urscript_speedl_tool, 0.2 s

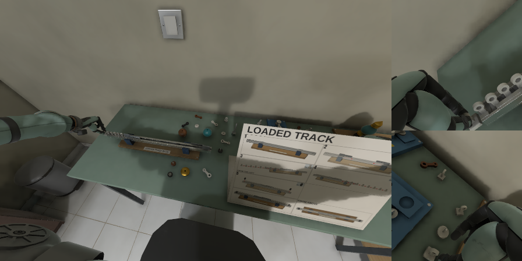R 609 478 254, -19 97 -15, 20 19 96, 14, tips 13 21 104, 13 58 105, 5 37 62. L -456 469 389, 8 100 5, -7 5 -100, 0, tips 13 -31 104, 14 -42 105, 6 -38 52. Base. Head 11 41. Camera 539, -3 78 63, 100 3 0

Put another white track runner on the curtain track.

speedl(in_tool([0.004, 0.003, 0.031, 0.03, 0.02, -0.13]), a=5) # right
rq_move(216) # right
set_thumb([0.000, 0.005, -0.001]) # right
set_index([-0.002, -0.005, -0.001]) # right
set_middle([0.000, 0.000, 0.000]) # right
speedl(in_tool([-0.009, -0.001, 0.001, -0.05, 0.19, -0.04]), a=5) # left
rq_move(255) # left
set_thumb([0.000, 0.000, 0.000]) # left
set_index([0.000, 0.000, 0.000]) # left
set_middle([0.000, 0.000, 0.000]) # left
set_base([0.000, 0.000, 0.00])
set_head([0.00, 0.00])
